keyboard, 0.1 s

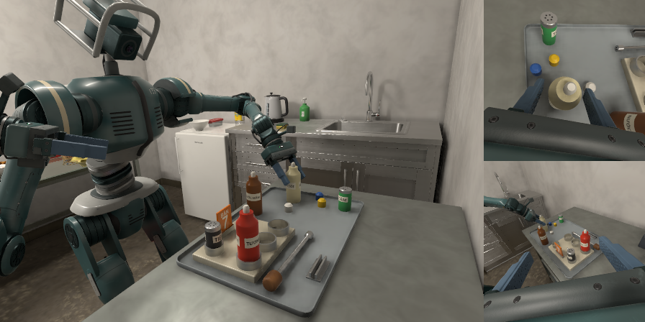R -261 100 488, 88 29 38, 42 -7 -91, 110. L 149 306 844, 41 75 -51, -77 0 -63, 66. Base. Camera 390, -2 27 96, 100 6 0

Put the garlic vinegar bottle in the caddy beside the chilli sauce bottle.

L> d1 f2 s1
